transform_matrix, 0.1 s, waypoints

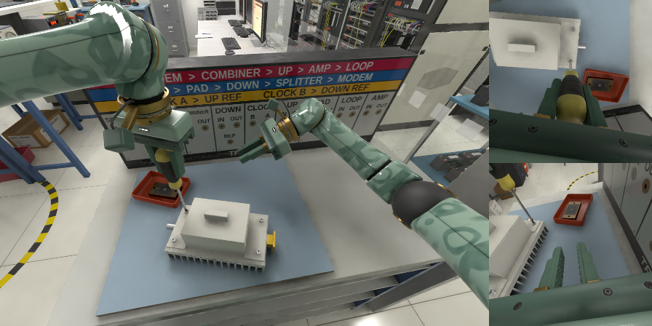R 566 -56 128, -9 88 -46, 100 10 -1, 20. L 447 100 216, 0 1 -100, 41 91 0, 29. Base. Head -7 44. Camera 161 -10 493, 71 -9 -70, -12 -99 0
right matrix: -0.040 0.995 -0.087 0.566 0.463 0.095 0.881 -0.056 0.886 -0.005 -0.464 0.128; gripper: 0.020
left matrix: -0.913 0.407 -0.002 0.447 0.407 0.913 0.005 0.100 0.004 0.004 -1.000 0.216; gripper: 0.029
base: 0.000 0.000 0.000
head: -0.124 0.770

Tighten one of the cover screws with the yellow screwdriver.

right matrix: -0.040 0.995 -0.089 0.566 0.467 0.097 0.879 -0.056 0.883 -0.007 -0.469 0.128
left matrix: -0.931 0.366 -0.004 0.447 0.366 0.931 -0.003 0.100 0.002 -0.005 -1.000 0.218; gripper: 0.000
head: -0.131 0.772
